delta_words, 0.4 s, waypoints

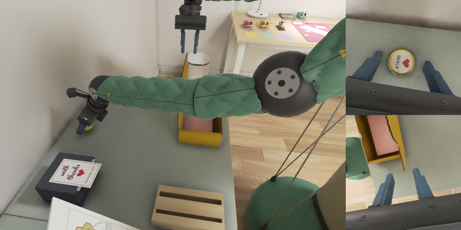R 69 343 778, -2 95 -31, -99 3 15, 36. L -312 553 582, -51 85 15, 27 0 96, 78. Base. Camera 1328, 1 65 76, 100 -2 0

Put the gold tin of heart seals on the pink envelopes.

R near 1 tipaway 0 L down 8 near 1 tipaway 0 B500500500
